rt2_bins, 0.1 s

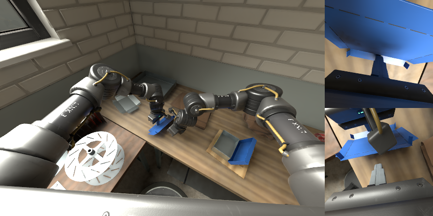R 465 -37 831, 22 25 -94, 76 -65 0, 0. L 550 61 774, 0 0 -100, -76 65 0, 0. Base. Head 3 49. Camera 128 3 1422, 66 3 -75, 5 -100 0

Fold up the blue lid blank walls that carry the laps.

0 124 124 120 128 128 128 255 128 128 131 128 128 128 255 128 128 128 128 128
